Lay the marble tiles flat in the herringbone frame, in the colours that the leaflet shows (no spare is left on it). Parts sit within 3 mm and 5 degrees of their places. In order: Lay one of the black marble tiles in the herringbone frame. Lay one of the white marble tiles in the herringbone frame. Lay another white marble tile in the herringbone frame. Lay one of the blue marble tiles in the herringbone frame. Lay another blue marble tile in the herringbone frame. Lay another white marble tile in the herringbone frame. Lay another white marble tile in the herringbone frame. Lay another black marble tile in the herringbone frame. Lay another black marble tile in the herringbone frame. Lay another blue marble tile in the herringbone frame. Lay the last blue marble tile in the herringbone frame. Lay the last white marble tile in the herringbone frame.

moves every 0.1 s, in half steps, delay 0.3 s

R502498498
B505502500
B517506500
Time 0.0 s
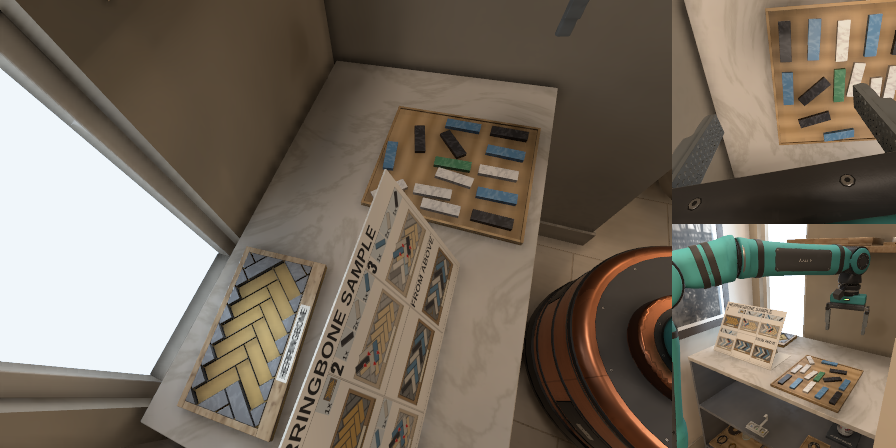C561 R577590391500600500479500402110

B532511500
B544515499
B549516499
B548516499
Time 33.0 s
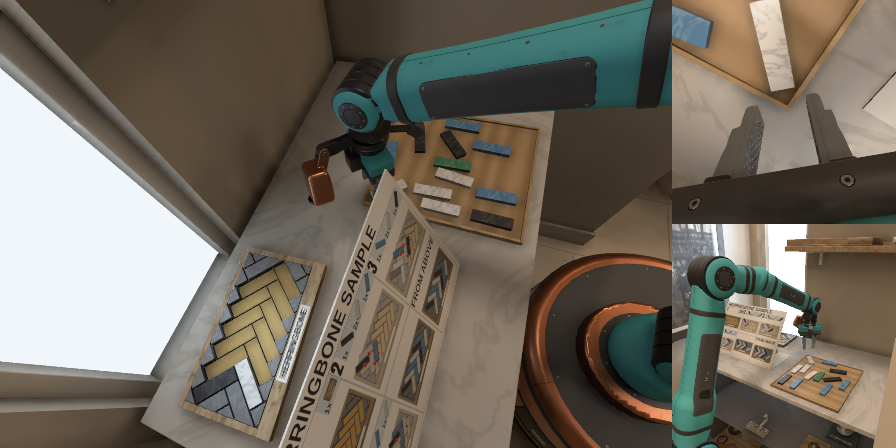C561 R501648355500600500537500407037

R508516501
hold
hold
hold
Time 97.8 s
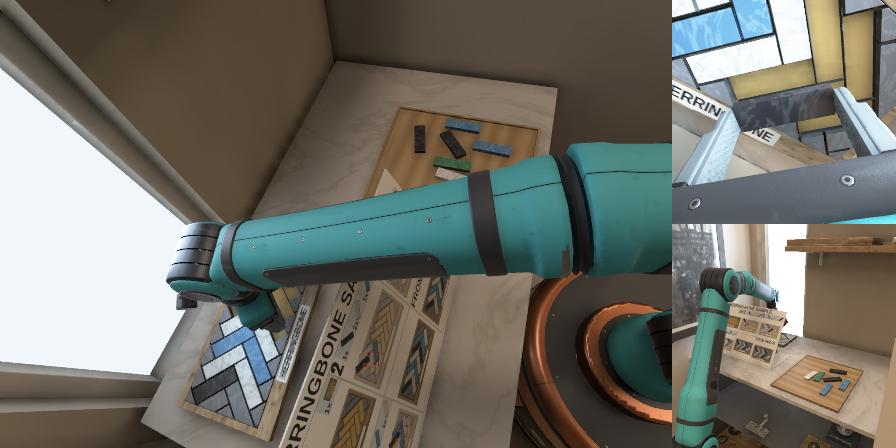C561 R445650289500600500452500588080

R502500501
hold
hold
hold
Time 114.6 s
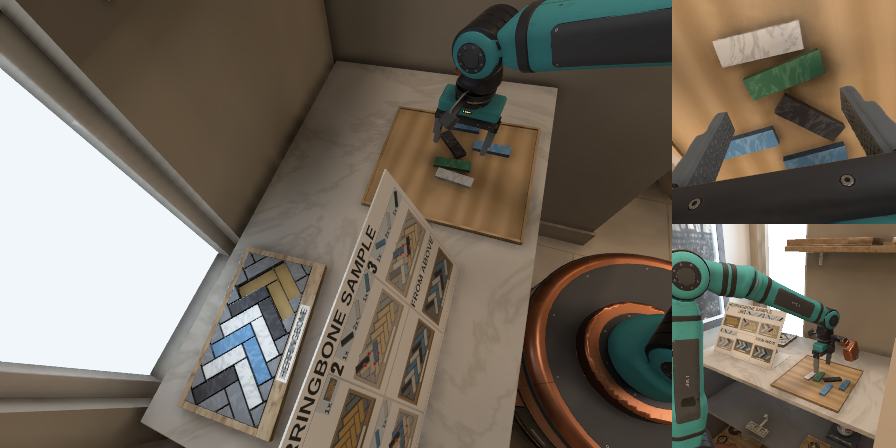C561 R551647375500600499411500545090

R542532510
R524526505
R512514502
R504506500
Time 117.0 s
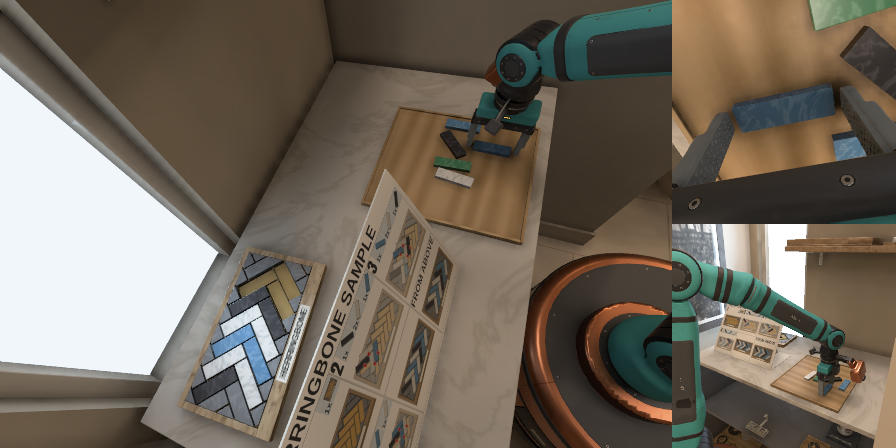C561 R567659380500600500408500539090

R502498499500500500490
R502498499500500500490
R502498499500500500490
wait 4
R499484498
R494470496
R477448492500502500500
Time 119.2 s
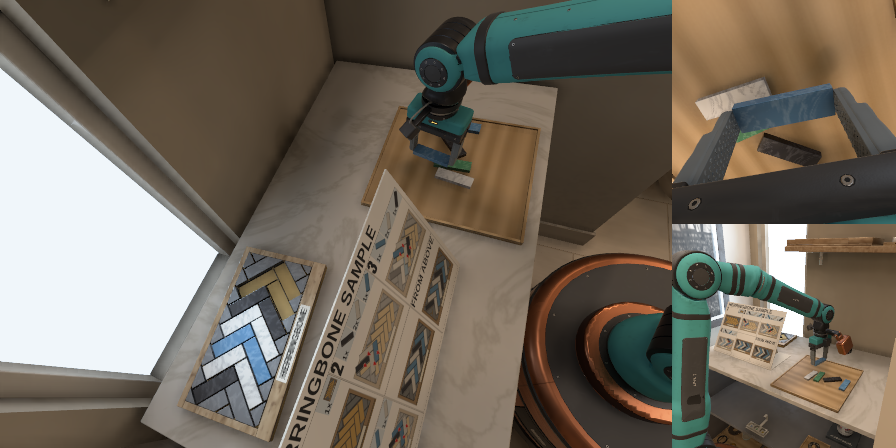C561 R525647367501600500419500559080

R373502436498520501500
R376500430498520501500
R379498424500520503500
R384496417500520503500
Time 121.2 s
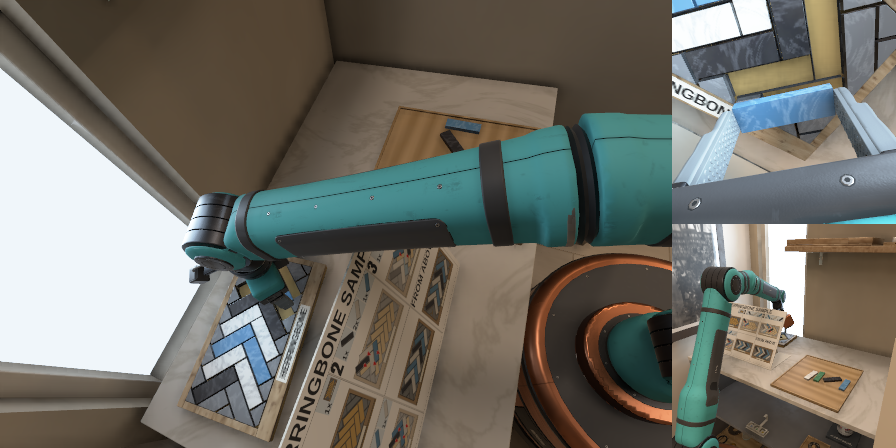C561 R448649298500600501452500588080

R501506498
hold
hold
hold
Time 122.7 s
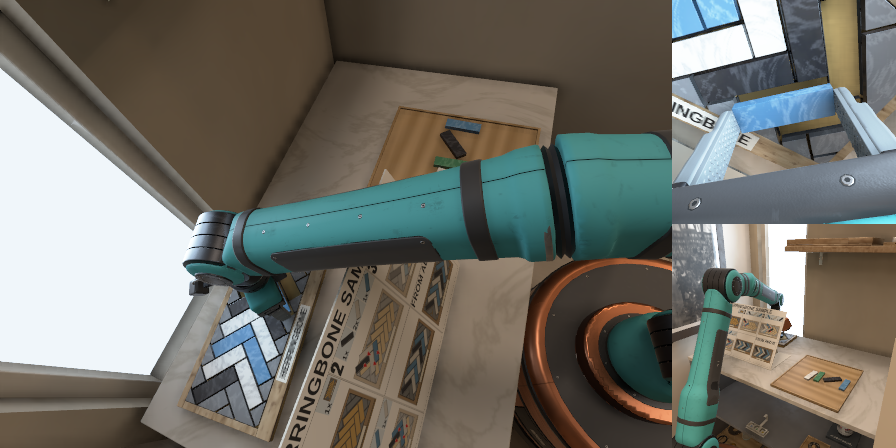C561 R447654297500600500453501588080

hold
R502500501
hold
hold
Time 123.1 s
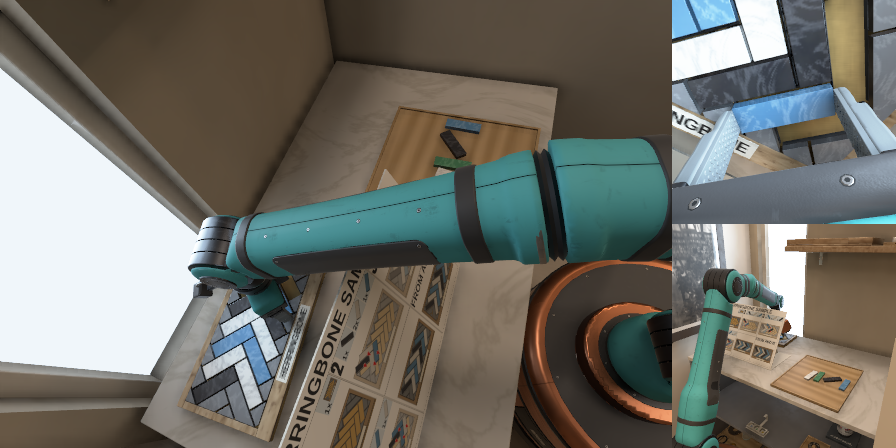C561 R447657296500600500453501588080

R502496501500500500510
R502496501500500500508
hold
hold
hold
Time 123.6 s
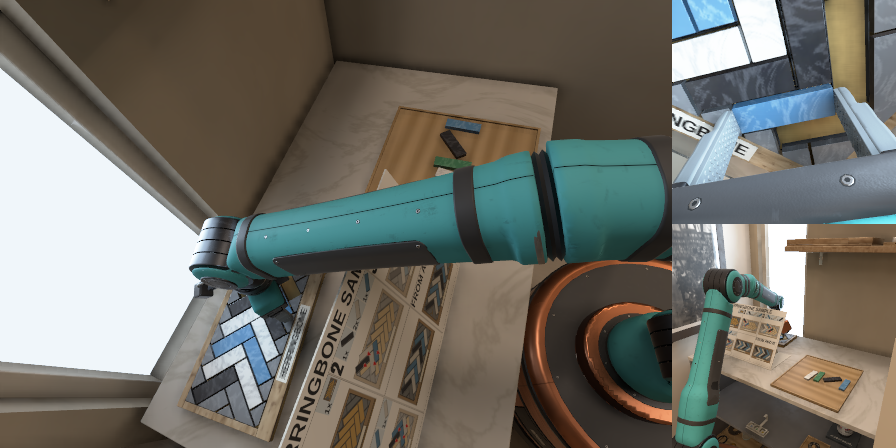C561 R447657297500600500453501588087

hold
R504484502
R509468509500502500497
R522452530502504501500
R540446553502506501494
R559452581500510500500
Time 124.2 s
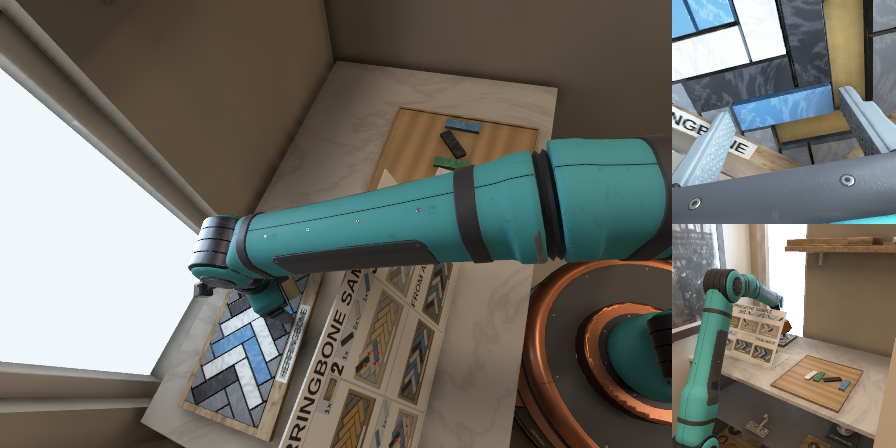C561 R447655297500600500453501588087

R572462600500514500496
R582476613500516500500
R587488616500518500496
R592494618500518500500
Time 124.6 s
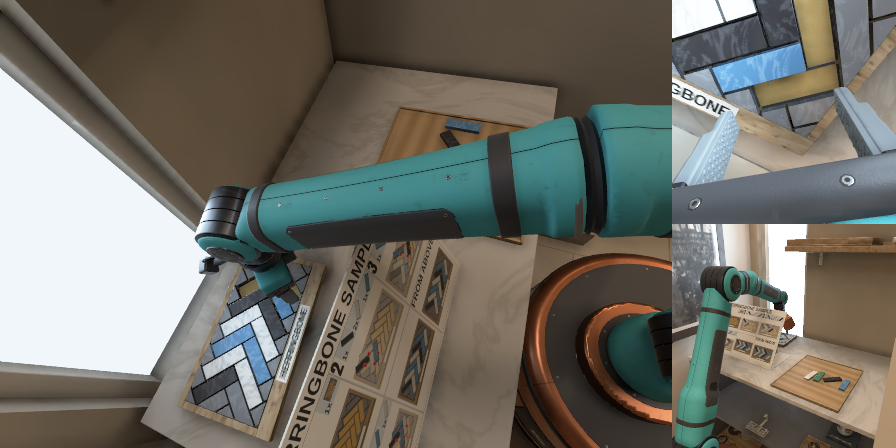C561 R455648308500600500457500590077

R592500616500518500496
R595502616501520498500
R596504613503520499496
R600502613503522499500
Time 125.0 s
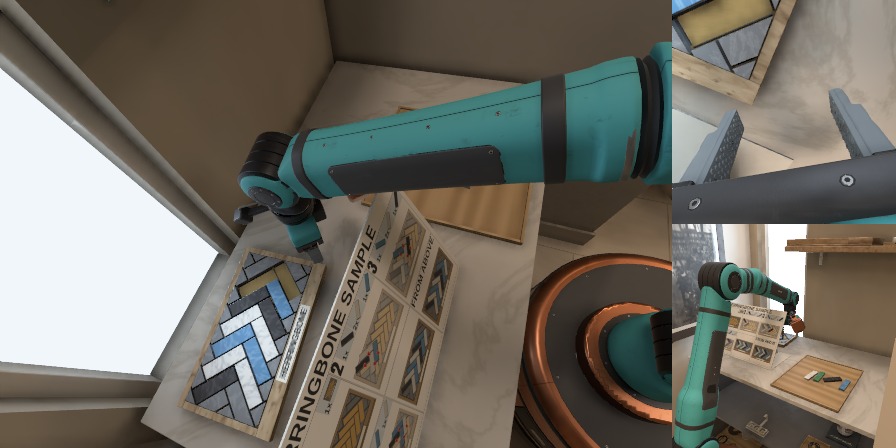C561 R468647326500600499466501594069

R603502610502522501496
R604500606500524500500
R608500603500526498496
R611498599500528498500
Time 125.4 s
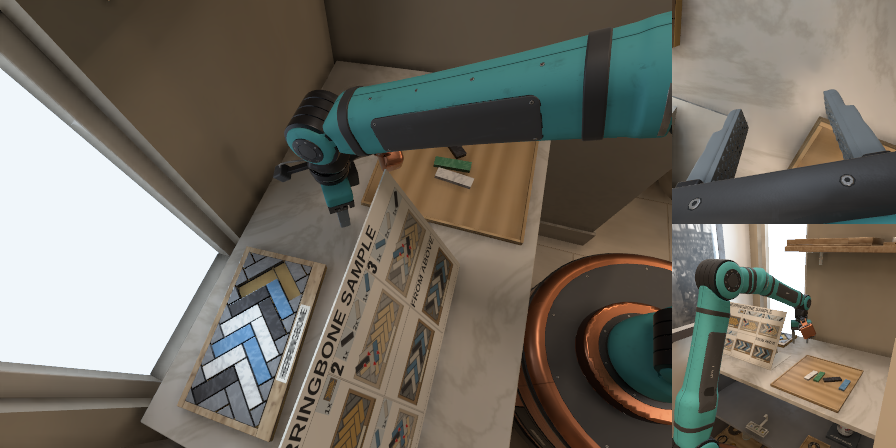C561 R484648344500600500477500597061

R614496595502528498495
R616494593502528500500
R617494590502530500496
R618492589502530500500
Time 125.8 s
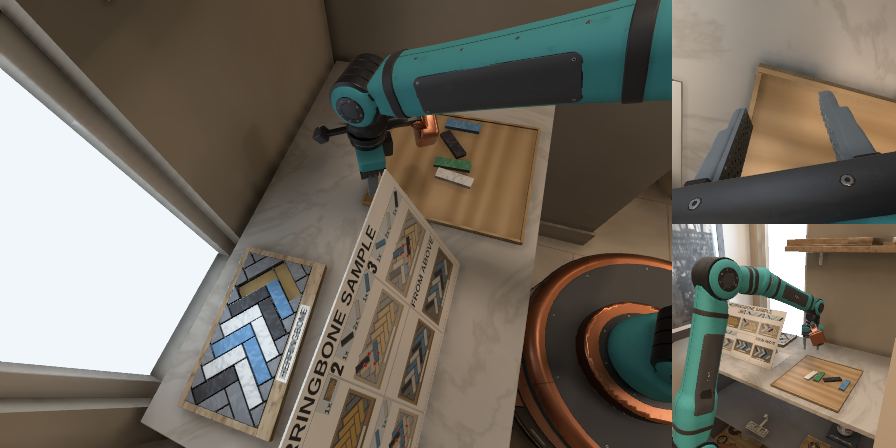C561 R501648360500600499492501600052

R620492588502530498496
R622492587502530498500
R623492584502532498496
R623496584500532498500
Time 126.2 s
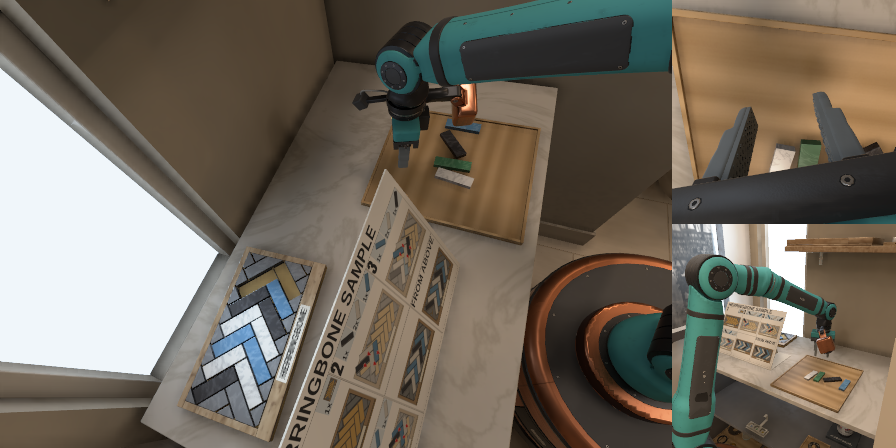C561 R519647375499600499508501600044

R621500581500532498497
R612510576500528498500
R599518565502526500500
R578528552502520499500
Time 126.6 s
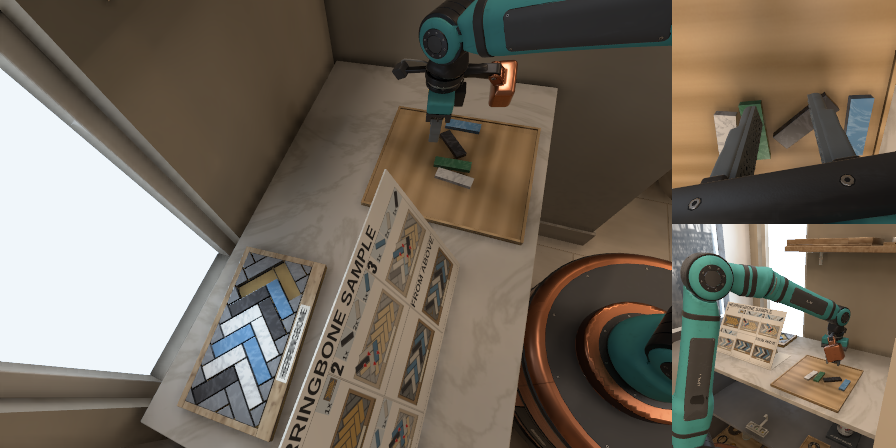C561 R538647389499600499525501597037

R559534537502514499500
R536532523501508497500
R519526510
R508514503
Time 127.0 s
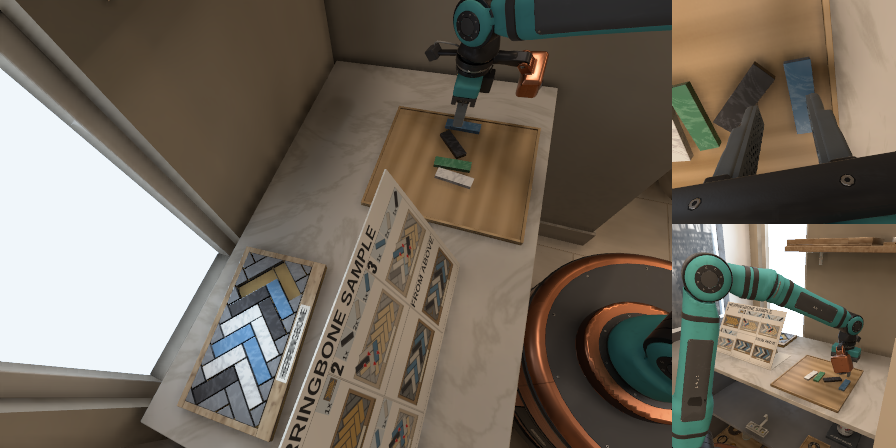C561 R552651398499600499536501593037

hold
R502500499
hold
hold
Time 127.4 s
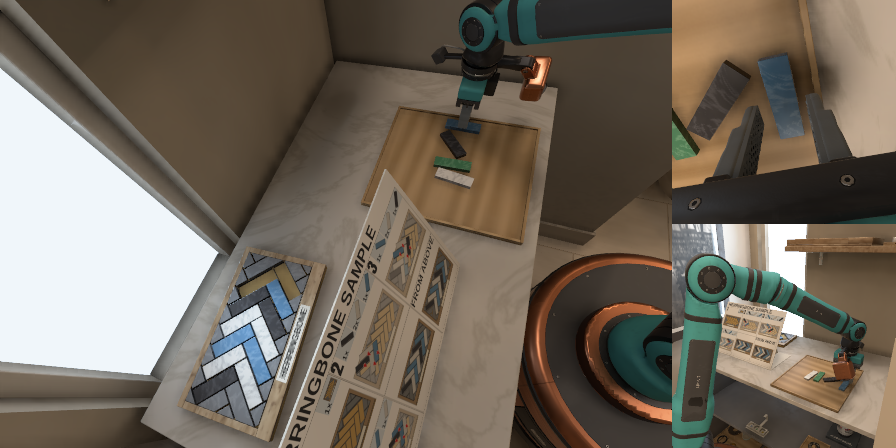C561 R554654400500600500538500593037

hold
hold
R500498496
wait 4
R501508497
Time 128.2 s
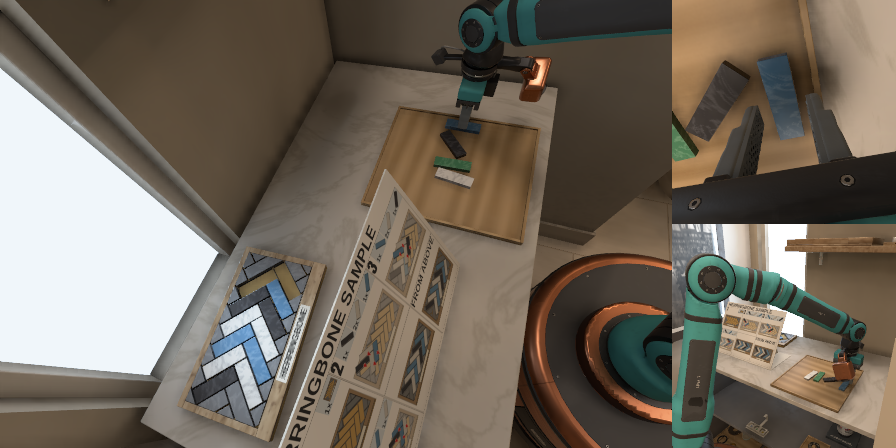C561 R554655399500600500538500593037

R503518497
R503524497
R503520497
R501512497
hold
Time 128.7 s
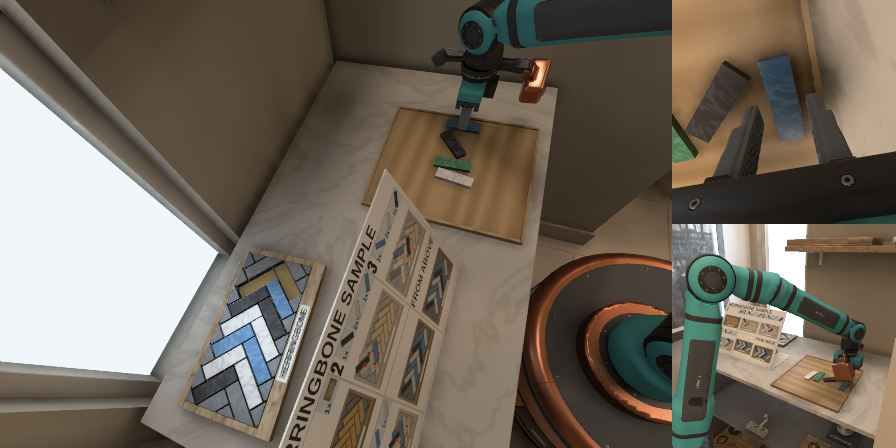C561 R554657399500600500538500593037

hold
R502498499501500502463
hold
hold
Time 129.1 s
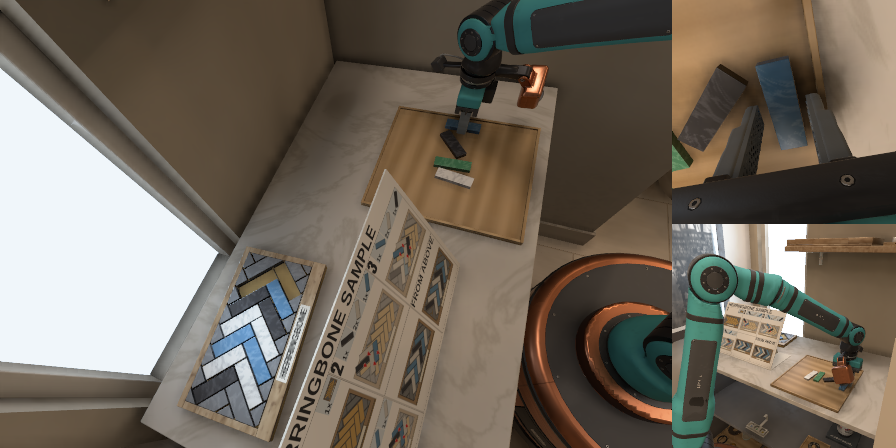C561 R554659399500600500538500593037

R501498497500500500500
hold
hold
R495486493500498500500
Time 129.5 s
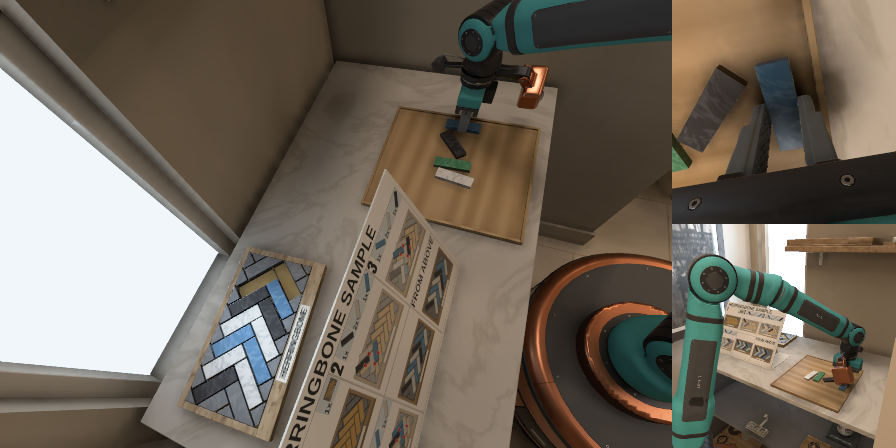C561 R554659399500600500538500593024

R488474487
R467462472500492500500
R445458455500488500500
R421458434500482500500
R403460423500480500500
R392466414501478502500
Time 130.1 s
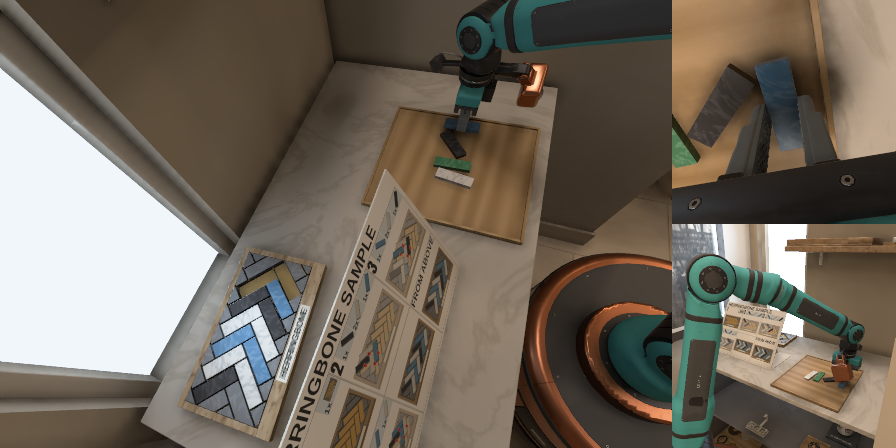C561 R551656397500600500536500593024

R388472409501476502500
R385476407499476502500
R385480406499476502500
R385482407498476500500
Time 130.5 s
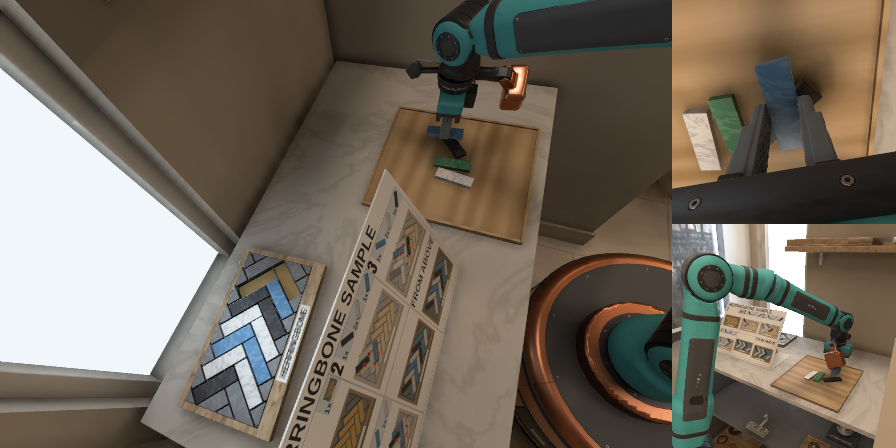C561 R536650385501600500525500597024

R384486406498474500500
R384488407500474500500
R384490405500474502500
R384490405500476502500
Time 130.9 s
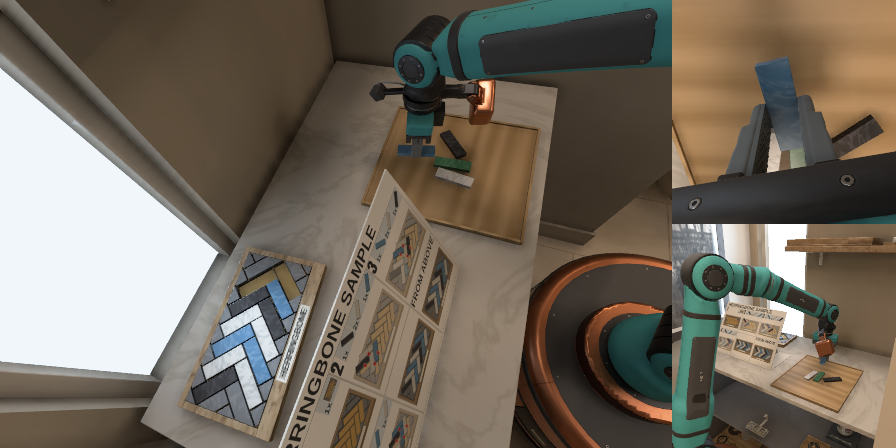C561 R518647371501600500512500599024

R385492405498476502500
R384494408498476502500
R385496408498474502500
R384498406500474502500
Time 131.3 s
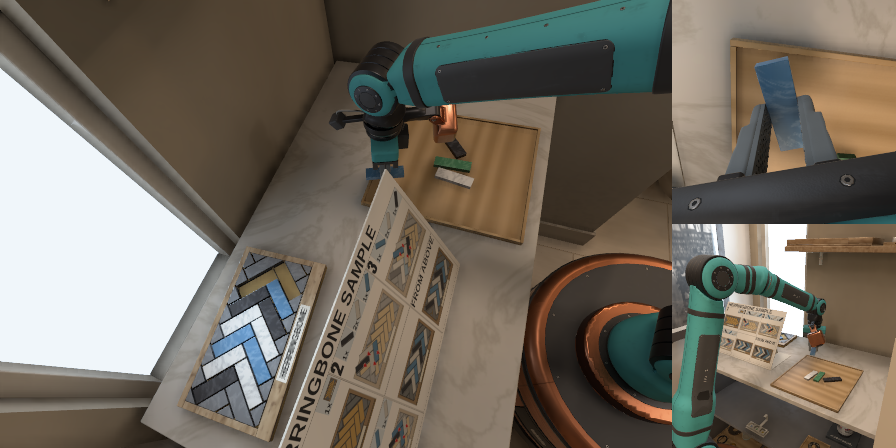C561 R499646356501600501499499600024

R383498406500476502500
R384500407500476502500
R384502407500476502500
R384504407500474500500
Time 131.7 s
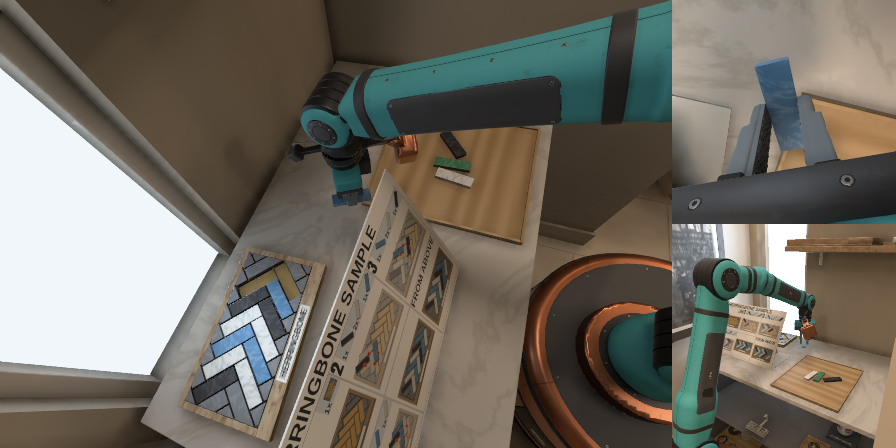C561 R481646342500600500485500599024

R385506406500474500500
R385508407498476501500
R386512409497476501500
R394514415499478502500
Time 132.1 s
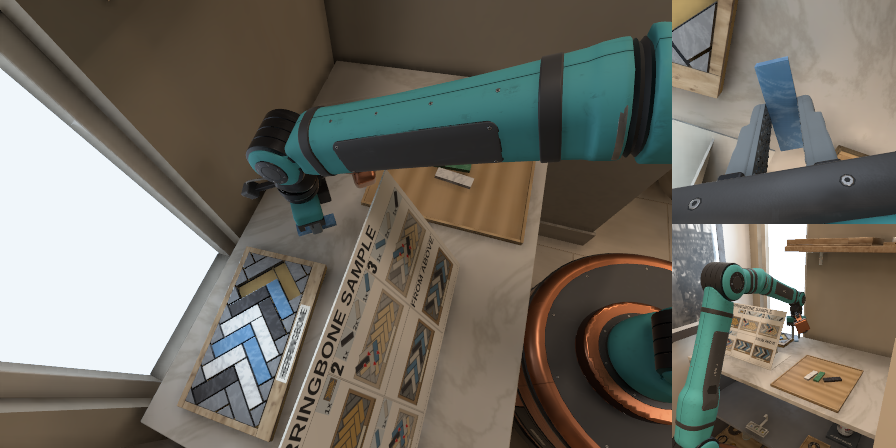C561 R462646327501600500471500596024

R405516424499480502500
R422520438499484502500
R440520452499488502500
R460520467499492502500
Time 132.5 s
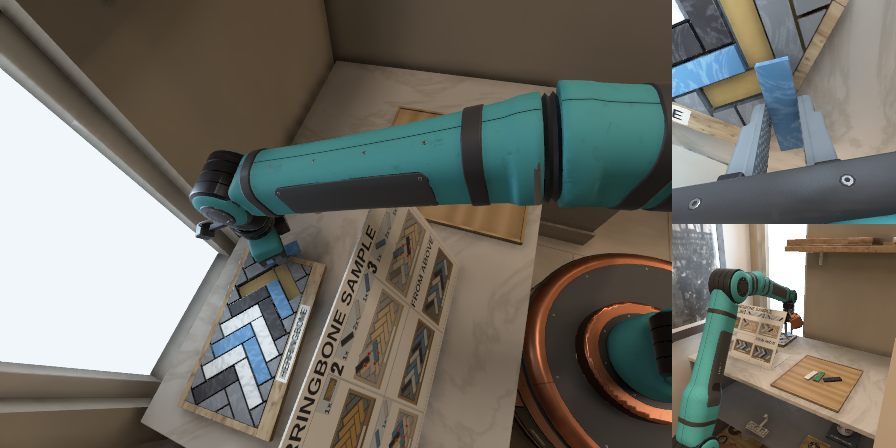C561 R445648314501600500459500591024

R478516482500494500500
R490510493
hold
hold
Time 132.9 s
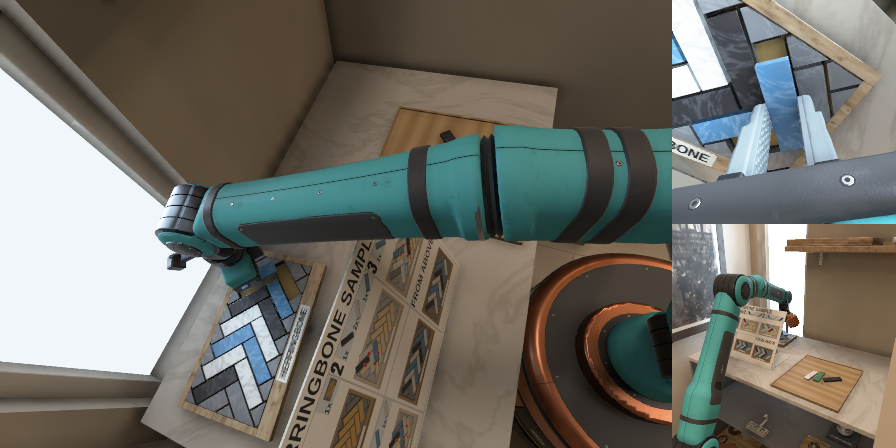C561 R435652306500600500453500588024

hold
hold
hold
hold
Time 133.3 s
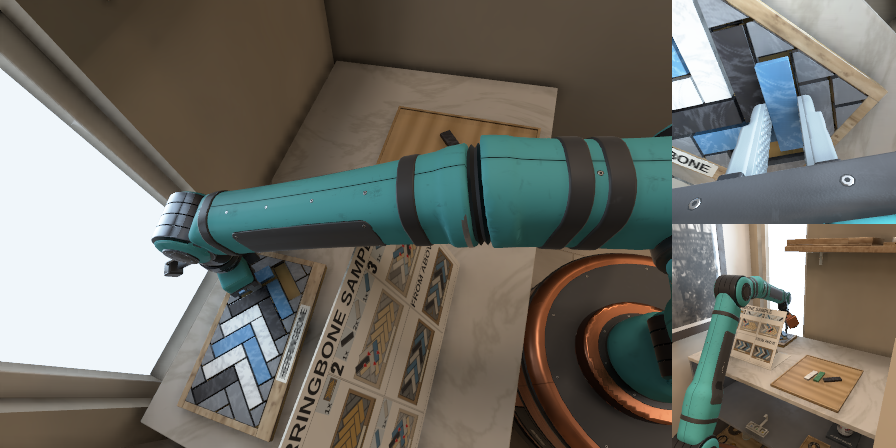C561 R434653306500600500452500588024

hold
R502496501
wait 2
R502506501
R503514499
R503518499
R503516499
R503510499
hold
R502500501
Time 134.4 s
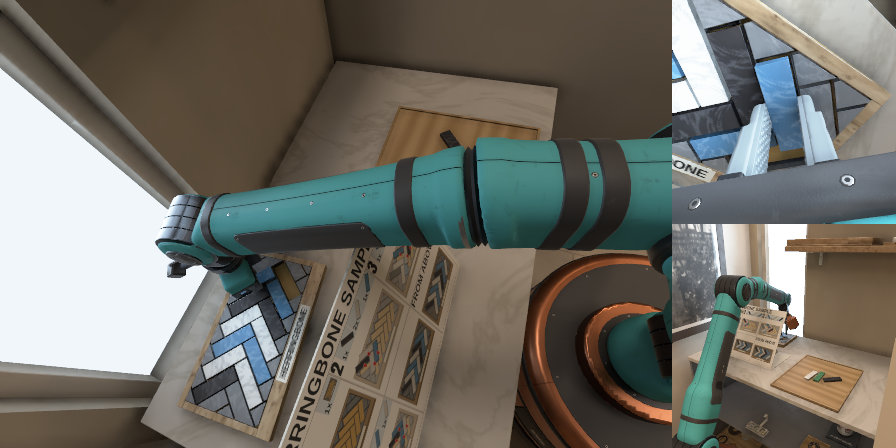C561 R434656306500600500452500588024

hold
hold
R502498501500500500510
R503498499500500500508
hold
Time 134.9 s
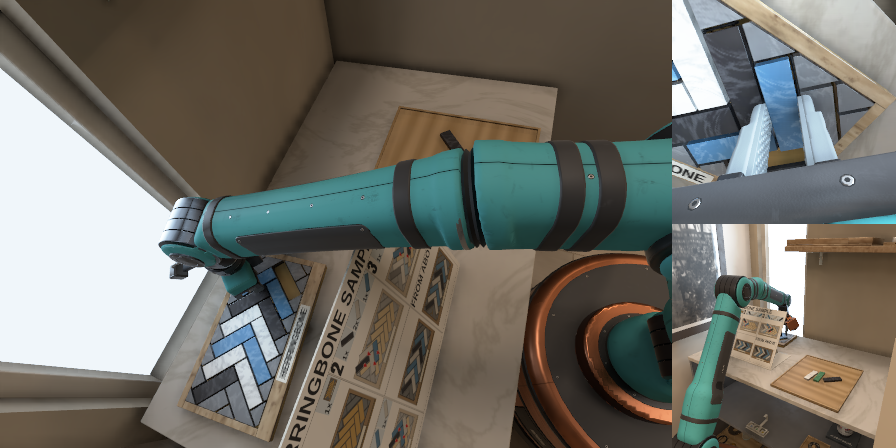C561 R434657306500600500452500588024

hold
hold
hold
R504482502
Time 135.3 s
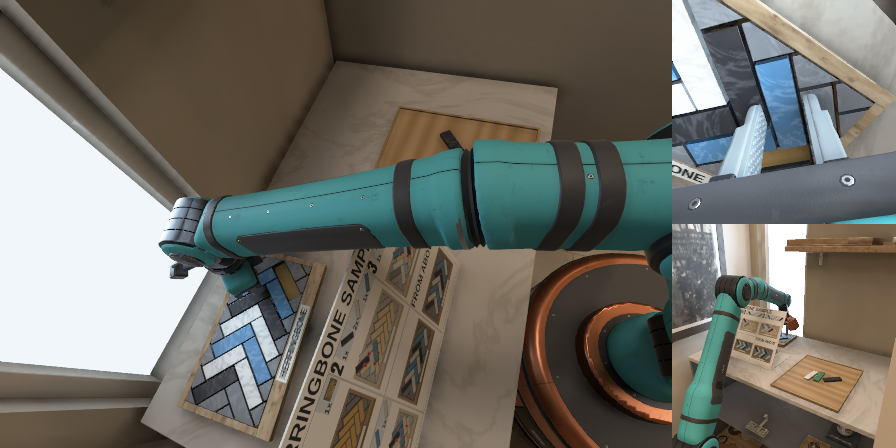C561 R434657306500600500452500588032

R510468508500498500503
R525450525499494502500
R547444544499490502506
R572450568500484500500
R590462584500480500505
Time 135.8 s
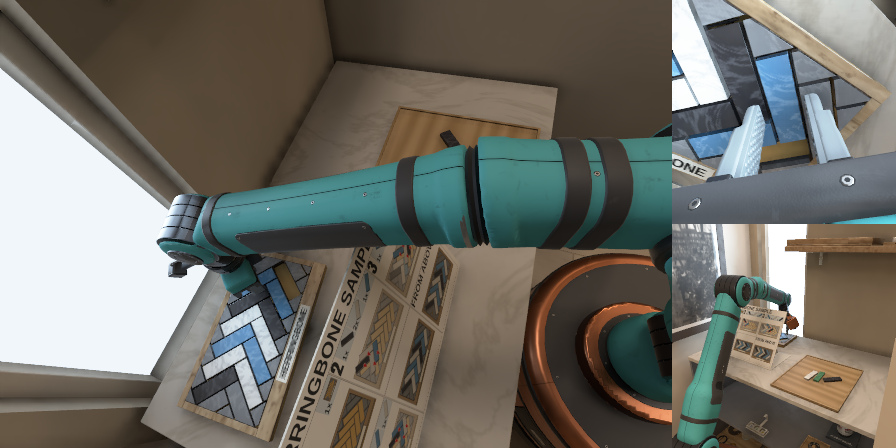C561 R435653307500600500451500587035

R603478593500478500500
R609490597500476500505
R613498597500476500500
R614502594501476498506
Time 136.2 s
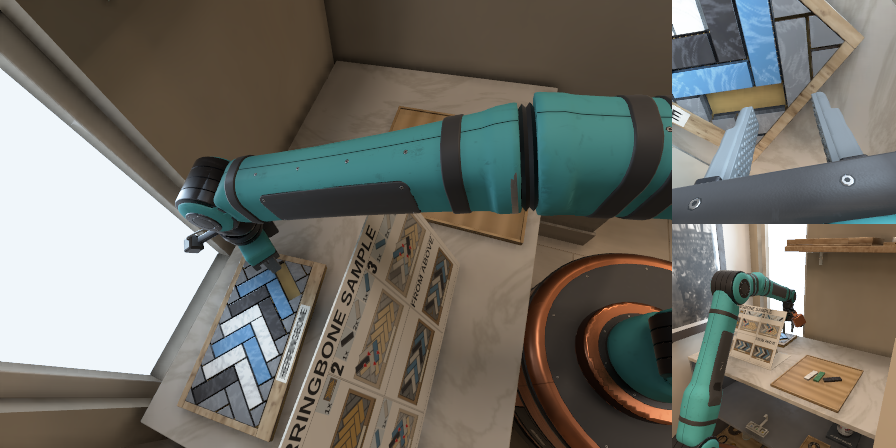C561 R448647318500600499443500582046

R617502593501476498500
R619502588503478500506
R624502583503478500500
R628500577501478499506
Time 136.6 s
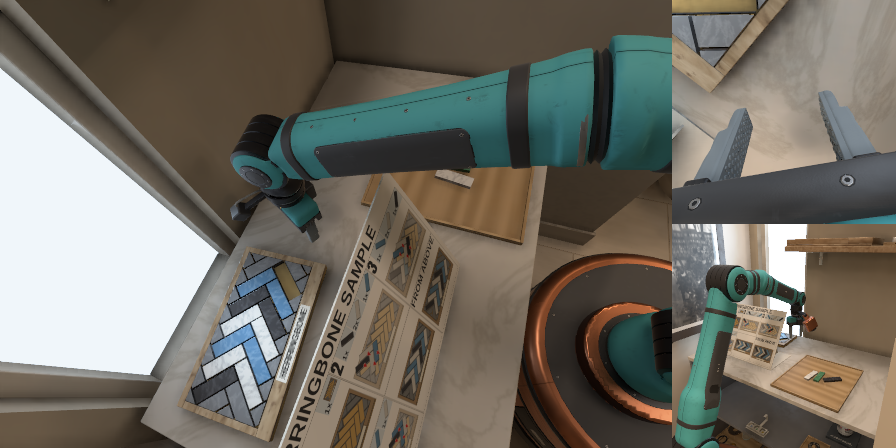C561 R465647334500600499433501574057

R632498570501480499500
R633496563500482500506
R638492553500482500500
R642492547502484499506
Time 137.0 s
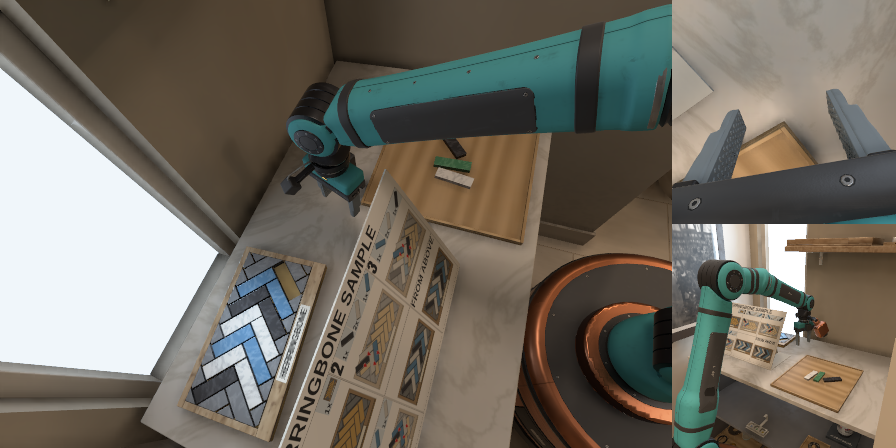C561 R485648347500600499424500565069

R643492540502484499500
R643492536502486499505
R646494529502486499500
R643498526502488499504
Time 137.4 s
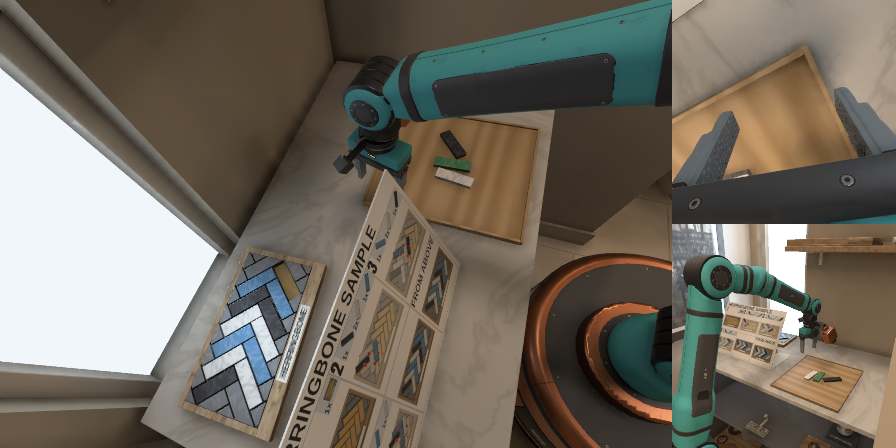C561 R507647355500600499418500558081

R636508521502488499500
R619516517502490499500
R592528512502492499500
R567534507
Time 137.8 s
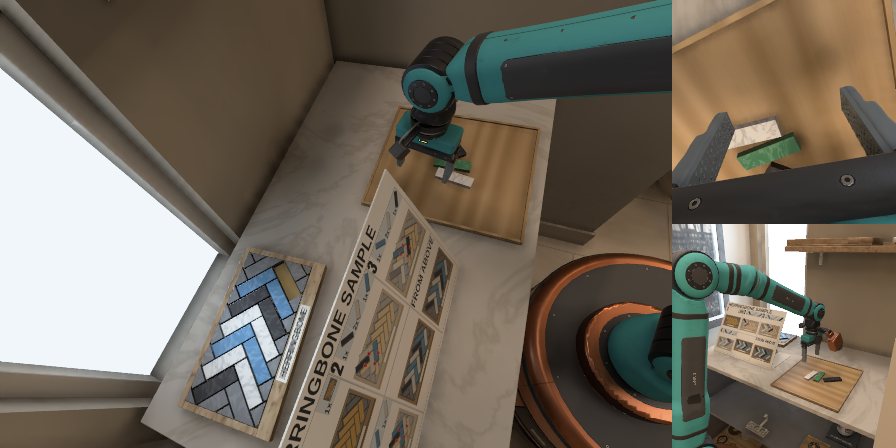C561 R529647360500600500414500551090

R540534505
R522528502
hold
hold
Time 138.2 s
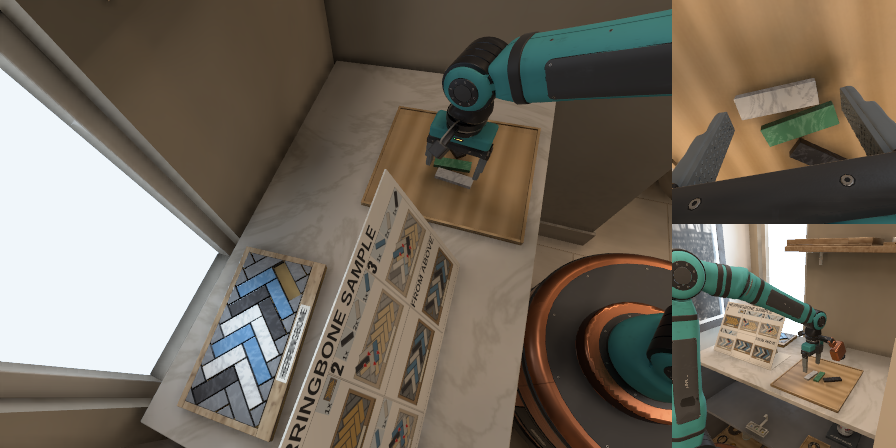C561 R542652362500600500413500548090

hold
R502498499
hold
hold
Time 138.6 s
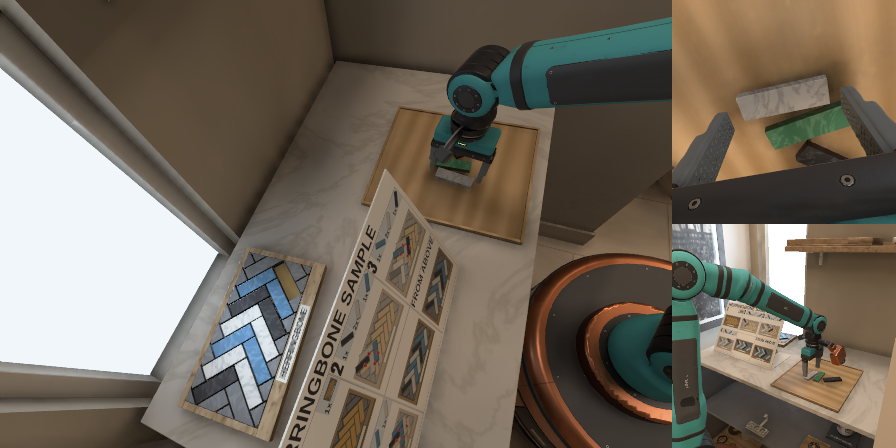C561 R543655362500600500413500548090

R502508499
R501520497500498500500
R501524497
R501522497
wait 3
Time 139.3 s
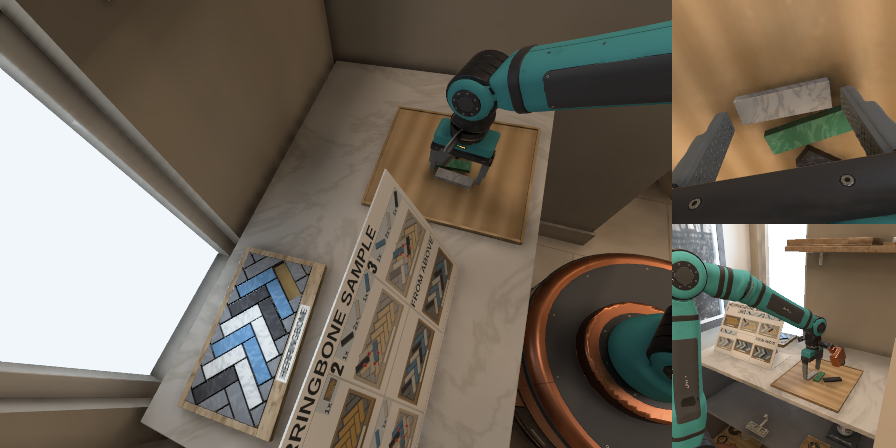C561 R543658362500600500412500548090

R502498499500500500460
R502498499500500500460
R502498499500500500460
R502498499500500500490
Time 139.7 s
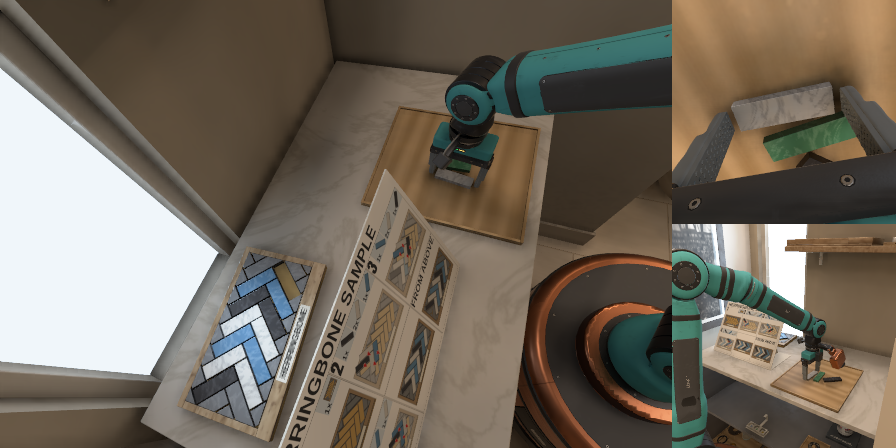C561 R543659362500600500412500548090

R501498497500500500490
R501498497500500500490
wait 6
R501498497
hold
hold
R500486496
R495468496500502500500
R477446494500504500500
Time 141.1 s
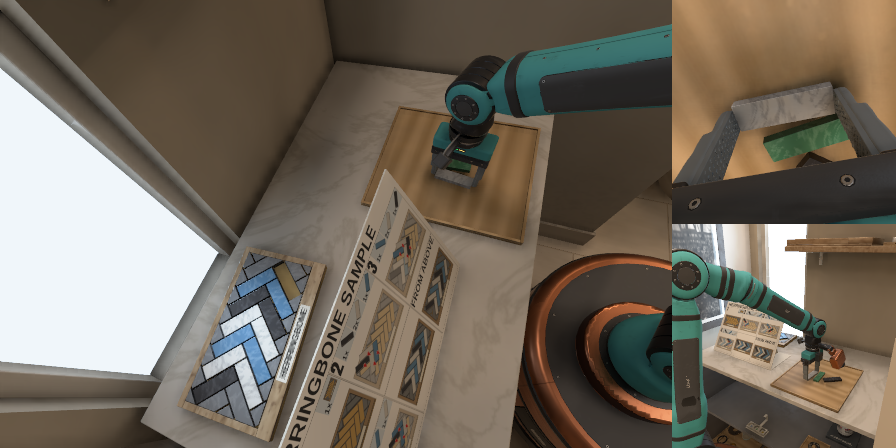C561 R543659362500600500412500548080

R455430493500506500500
R418434488500512500500
R387450483500516500500
R365472479500518500500
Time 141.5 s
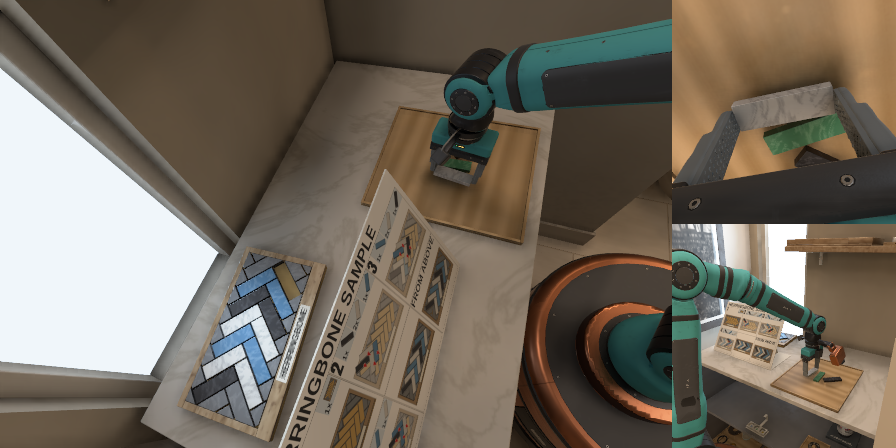C561 R540653361500600500413500549080

R357490473498520501500
R353502469499522503500
R354508464499522503500
R355508455501522502500
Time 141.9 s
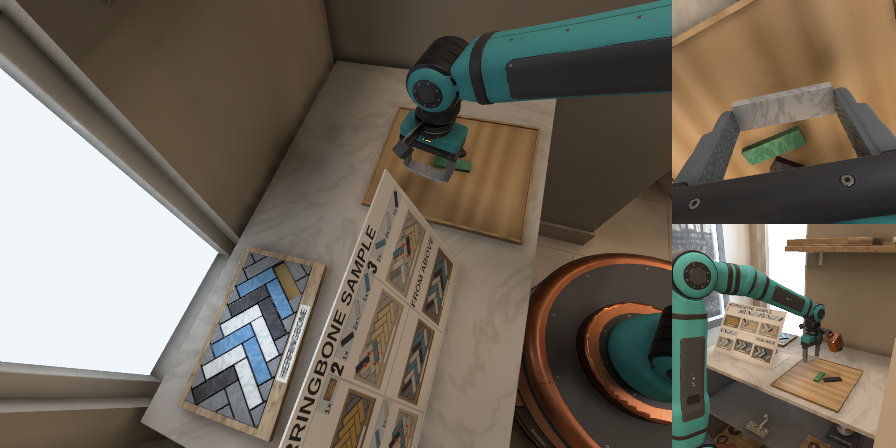C561 R521647359501600500418501557080

R358506446500522500500
R364502434498524501500
R369498424499524501500
R378492412500524503500
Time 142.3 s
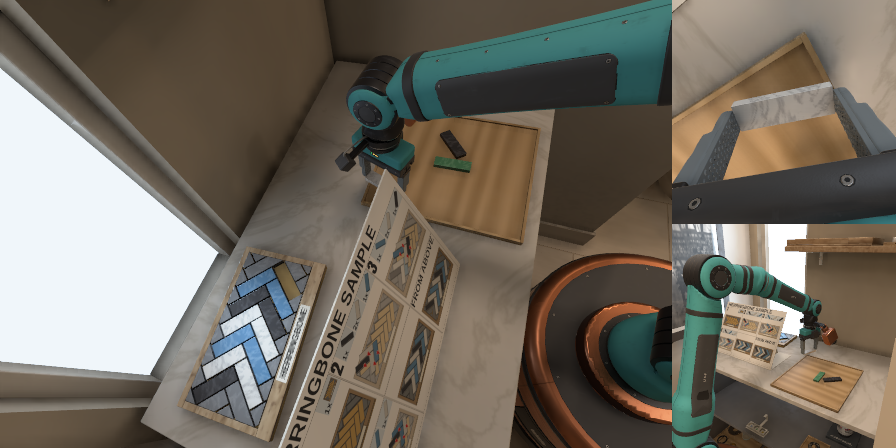C561 R497648353501600500425500567080

R385488401500522503500
R394484391499522501500
R398482386499522502500
R402484382499522502500
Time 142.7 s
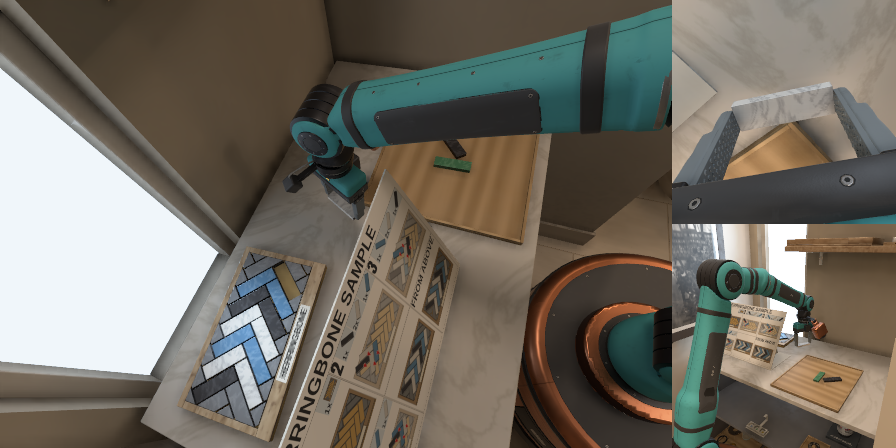C561 R477648340500600500435500576080

R410488381499520502500
R418500388500518500500
R431512398500516500500
R448528422499512502500
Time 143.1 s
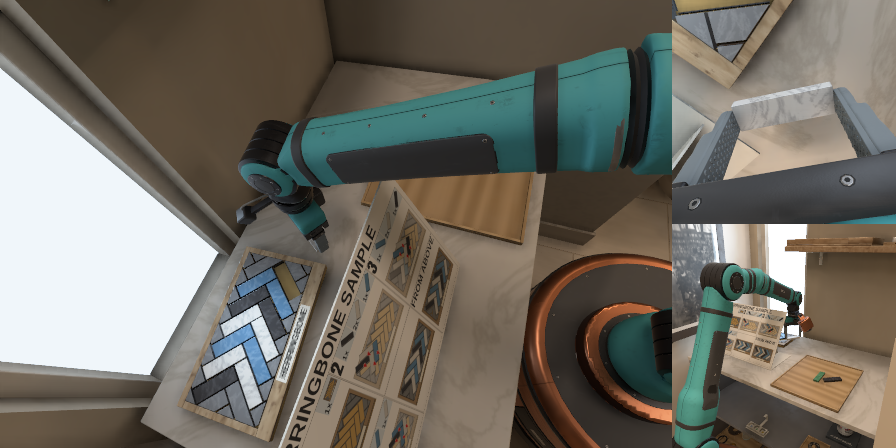C561 R461646322500600500445500583080

R466536444499508502500
R481534468
R491528483
R497516494500502500500
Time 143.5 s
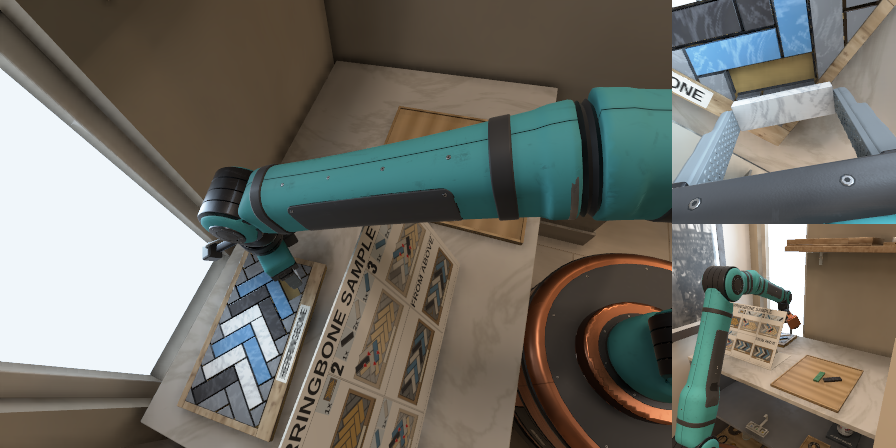C561 R451649308500600500451500587080

hold
hold
hold
hold
